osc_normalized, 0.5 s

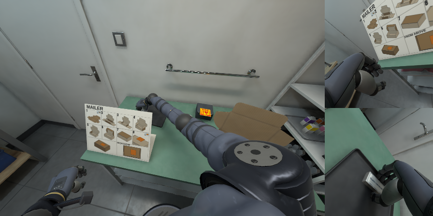R 760 -285 821, 25 -19 -95, 76 64 7, 39, tips 15 20 124, 21 74 125, 4 74 125, -12 74 122, -28 76 109. L 420 148 922, 24 -5 -97, -95 20 -24, 18, tips 15 -30 124, 21 -63 125, 4 -63 125, -12 -64 122, -27 -66 109. Base. Head -34 42. Camera 119 -47 1441, 62 -42 -67, -56 -83 0

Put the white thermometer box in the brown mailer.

[0.000, 0.000, 0.000, 0.000, 0.000, 0.000, 0.42, 0.000, 0.038, 0.000, 0.000, -0.045, 0.000, 0.000, -0.043, 0.000, 0.000, -0.043, 0.000, 0.000, -0.040, 0.000, 0.000, 0.000, 0.000, 0.000, 0.000, 0.000, 0.61, 0.000, 0.000, 0.000, 0.000, 0.000, 0.000, 0.000, 0.000, 0.000, 0.000, 0.000, 0.000, 0.000, 0.000, 0.000, 0.000, 0.000, 0.000, 0.000, 0.000]
